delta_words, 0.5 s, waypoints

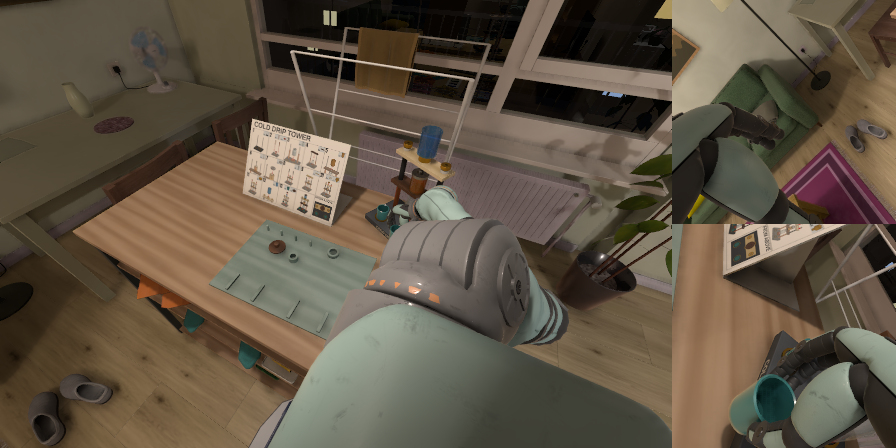R 184 602 559, -2 100 -1, -42 0 91, 35, tips 13 14 104, 20 61 105, 5 61 105. L -562 171 -151, 0 100 0, 89 0 -45, 81, tips 13 10 103, 18 -89 104, 3 -90 105. Base. Head -63 46. Camera 698, 0 72 70, 100 0 0

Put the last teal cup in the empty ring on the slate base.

R right 41 down 21 away 36 cw 7 close 15t501509498i499496499m500495499 L right 0 tipaway 0 B500500500 E501500
